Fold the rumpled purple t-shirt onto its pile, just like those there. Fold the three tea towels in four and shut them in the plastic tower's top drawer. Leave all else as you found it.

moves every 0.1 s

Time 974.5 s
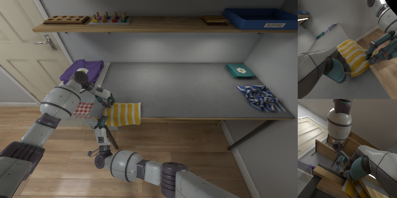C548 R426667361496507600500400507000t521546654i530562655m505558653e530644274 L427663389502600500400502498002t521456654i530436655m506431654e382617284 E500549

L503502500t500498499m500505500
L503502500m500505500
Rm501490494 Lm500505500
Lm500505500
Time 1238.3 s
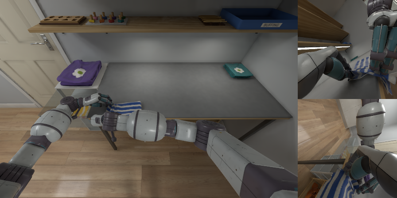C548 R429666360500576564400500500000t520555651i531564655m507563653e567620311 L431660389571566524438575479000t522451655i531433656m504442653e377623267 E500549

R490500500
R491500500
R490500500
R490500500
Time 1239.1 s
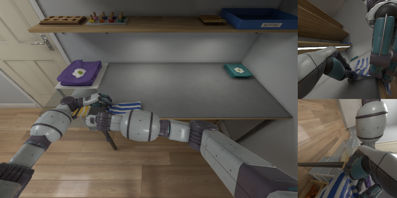C548 R422666360500576564400500500000t520555651i531564655m507563653e560620312 L431660389571566524438575479000t522451655i531433656m504442653e377623267 E500549

R493499499
R495500499
R497500499
hold
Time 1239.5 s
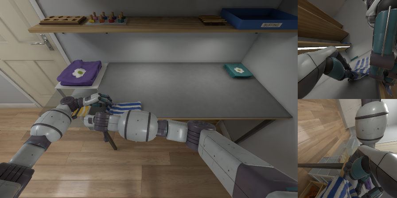C548 R419665359500576564400500500000t520556651i531564655m507563653e558620312 L431660389571566524438575479000t522451655i531433656m504442653e378623267 E500549

hold
hold
Rt506532483i498476488
Rt505527486i499480490m499493496
Rt503520490i499484493m499495498
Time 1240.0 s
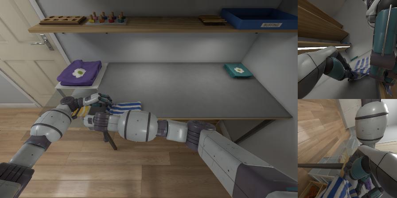C548 R419665359500576564400500500000t519555651i528565655m506563653e558620312 L431660389571566524438575479000t522451655i531433656m504442653e377623267 E500549

Rt503513494i503489495m499498499
Rt503506497i505493498m500501500
Rt501498499i500499500m499503501
Rt500496500i499501500m499503501
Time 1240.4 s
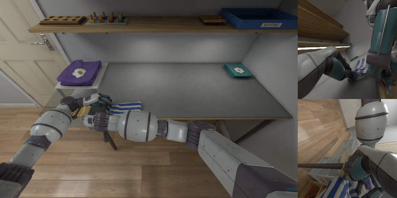C548 R419665359500576564400500500000t520554651i532565655m505564653e558621312 L431660389571566524438575479000t522451655i531433656m504442653e377623267 E500549

Ri500501500
hold
Rt501507497i500496498m501497499
Rt503521492i499486494m502493497
Rt505533484i498478489m502489494
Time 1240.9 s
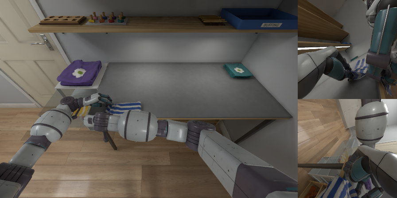C548 R419665359500576564400500500000t519555650i532563654m505564654e558621312 L431660389571566524438575479000t522451655i531433656m504442653e377623267 E500549

Rt504524490i498484493m501492496
Rt503514494i500489496m500495498
Rt503506497i501494498m500497499
Rt501497500i497504501m500499500
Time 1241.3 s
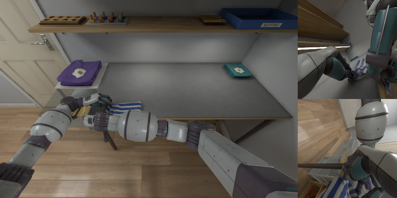C548 R419665359500576564400500500000t519559648i534560653m504565654e558620312 L431660389571566524438575479000t522451655i531433656m504442653e377623267 E500549

Rt500491503i499507503m500502501
Rt501492502
Rt501493502
Rt501498501i499499500
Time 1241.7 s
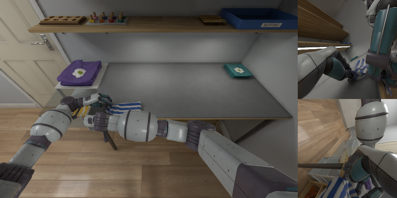C548 R419665359500576564400500500000t519551650i533567656m504566655e558621312 L431660389571566524438575479000t522451655i531433656m504442653e377623267 E500549

Rt501508498i499494497m501497498
Rt503522492i498484493m501492496
Rt505531486i498479489m501489494
Rt504521490i498485493m501492496
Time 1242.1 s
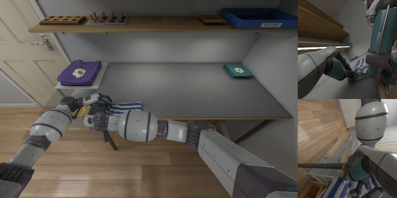C548 R419665359500576564400500500000t518558649i530563654m504564654e558620312 L431660389571566524438575479000t522451655i531433656m504442653e377623267 E500549

Rt504512495i501490496m501495498
R500499499t504505498i504494498m502498499
R500492490502500500500t501496501i498503501m501500500 Lt503467485i497524489m503504496
R500485480505500500500t500492502i499505502m500501501 L499501500t501489494i498505497m502493499
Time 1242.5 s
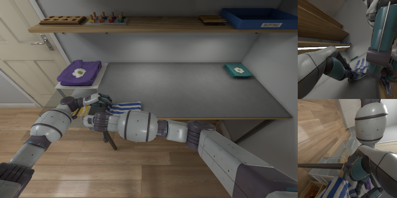C549 R419664358500576565400500500000t518558649i533562654m505566654e558621311 L431660389571566524438575479000t523451654i532432656m505441653e377623266 E500549

R500487483m500501501 Lt499506498i498494498m500485501
R500494493502500500500 Lt498510499i498491498m500485502
Lt498512500i499491498m500486502
Rt502511497i499492497m500496498 Lt499507501i499495500m501495501
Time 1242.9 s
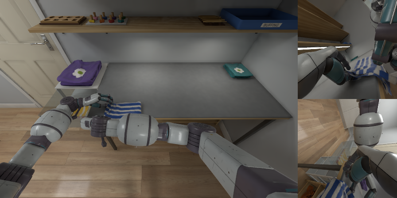C548 R419660354500573568400500500000t519552650i533565655m505566655e559622310 L431660389571566524438575479015t521459653i530424654m506424654e377623267 E500549

Rt504525490i498483492m501491495 Lt500502500
R500500500t505532485i497478489m501488494 Lt500499501i500501501m500502500
Rt504523489i496485493m501491496 Lt500499500
Rt503512494i498493497m501494497
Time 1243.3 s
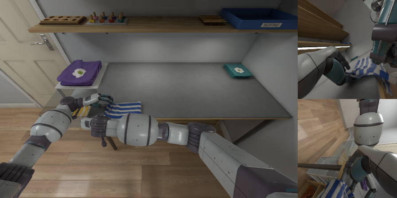C548 R419660354500573568400500500000t518562648i532558652m503565654e559622310 L431660389571566524438575479017t521461653i530423655m506423655e378623267 E500549

Rt503505497i500497499m502496498
Rt500494502i498506503m501499500
R501500499t499488504i500508504m501501501 L499500500
R506498493503500500500t498487504i501508504m501501501 L496500500
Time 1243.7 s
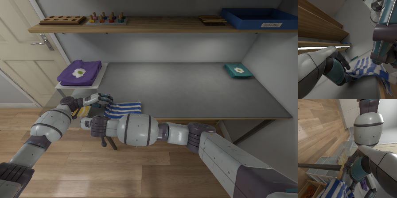C548 R419661354500573568400500500000t519564646i533559654m504565655e559622310 L431660389571566524438575479017t521461653i530424655m506424654e378623267 E500549

R512496486505500500500t498487503m501501500 L493499500
R516496481506500500500i502507502e516506492 L491499499
R516495481507500500500t497488503 L490499499
R515496481507500500500i503508502m500502501 L490499499
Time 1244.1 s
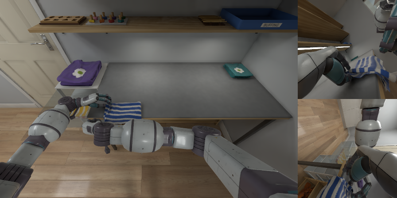C548 R425658347499567574400500500000t519561646i533559654m505564654e565625307 L427660389571566524438575479017t521461653i530424655m506424654e377622267 E500549

R515496482507500500500t497489503 L490500499
R519497484508501505500 L490498499500500501500
R522501485509502510500 L489495499500500502500
R525502485509502513500 L489494499500500502500e490492499
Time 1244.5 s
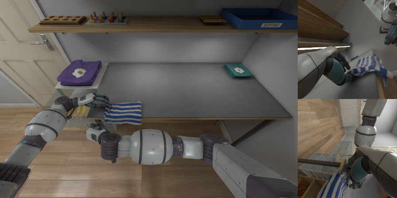C549 R433657340496558581400492500000t519560646i533558653m504564654e575631297 L423659389571567524437574479017t521461653i530424655m506424654e375621266 E500549

R525501485509501513500e536518461 L489493499499500502500
R525502485510501513500e535517458 L489494499499500502500
R523502486510502513500m499503501e531516455 L489494499499500502500
R515503491507501509500e519512467
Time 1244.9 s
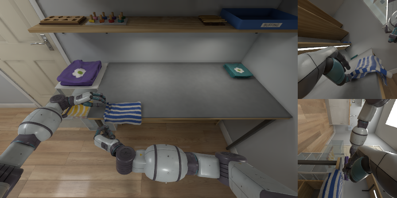C549 R443657334488546588404474500000t519560646i533558653m504564654e590638280 L418657388569569523435572478017t521461653i530424655m506424654e371617266 E500549

R506501497 L497498500
Rm500503502
hold
hold
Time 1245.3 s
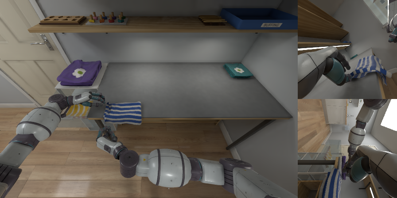C549 R445657334486543589404470500000t518560646i533558653m504565654e592639277 L417656388568569523434572478017t521461653i530424655m506424654e371617266 E500549

hold
Rt499493502
Rt501503500i500502501m500498499 L501500499
Rt504518494i499492496m501493496
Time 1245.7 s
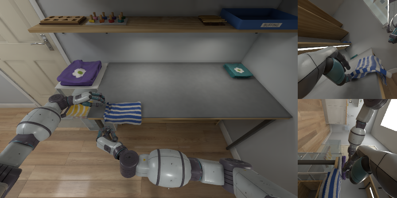C548 R445657334486543589404470500000t516552648i534562655m504567656e592639277 L417656388568569523434572478017t521461653i530424655m506424654e370617266 E500549

Rt506531488i496482491m502488494
Rt505527488i496483491m502489494
Rt504517492i502490495m502492496
Rt506510495i507494498m502493496
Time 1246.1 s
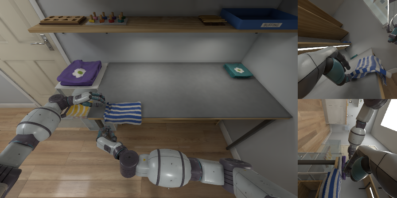C548 R445657334486543589404471500000t514560647i528558652m503567655e592639277 L417656388568569523434572478017t521461653i530424655m506424654e370617265 E500549

Rt504503498i505500501m501496498 Le494493501
Rt501495501i500508504m500498499 Le490488502
Rt500491503i501510504m499500501 Lt500501500i500499500m500499500e489488502
R502501499498501505500t500484504i501517504m500507502 L499499497500499500500t500504500i500496500m500495500
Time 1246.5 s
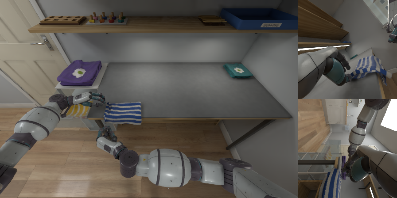C548 R445657334486543589404470500000t517557647i534561655m503567655e592639277 L417656388568569523434572478017t521461653i530424655m506423654e367613266 E500549

R505500500497502511500t499468505i502534505m499528504 L499497494501498499500t500508500i500492500m500492500
R507499500496503515500t501451503i499547502m500547501 L498494492501497499500t500510500i500490500m500490500
R508500500496503517500t502452501i498542499m501537499 L498494491501496499500t500511500i500489500m500490500
R508501500496503517500m503519497e505510466 L498495491501496498500t500511500i500489500m500489500e492498483
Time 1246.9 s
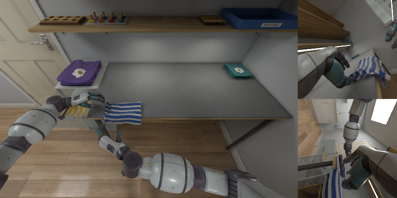C548 R447657334481545587412452505081t518508653i535610659m503609658e594643265 L417654385568569526436573476038t521471653i530413655m506412654e364613260 E500549

R508502500496503516500t502486499i497511497m502512497e503509468 L498496491501496498500t500511500i500489500m500489500
R507501501497503516500m501508498e501509467 L497496492500496498500t500511500i500489500m500489500
R507501500497503517500t501499500i498504498 L498496492500496498500t500511500i500489500m500489500
R507501500496502517500i499505498 L499494492501496498500t501512500i500489500m500489500
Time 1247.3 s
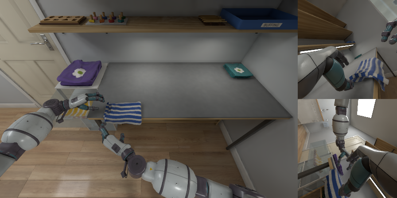C549 R450658334473545585426433512103t520495652i531616657m505621655e595647252 L416652382568567531439575472066t521485653i530398655m506398655e361612253 E500549

R507501499496502516500t501500501i499505498 L498495491501496499500t501512500i500489500m500489500e499505483
R507501500496503516500i500505498 L498495491501497499500t500511500i500490500m500490500e501507483
R507501501496504516500t501501500i499505497m501499499 L498495492501497498500t500511500i500490500m500490500e502508483
R508502501496504516500t501501500 L498496492501496498500t500511500i500490500m500489500e500505484
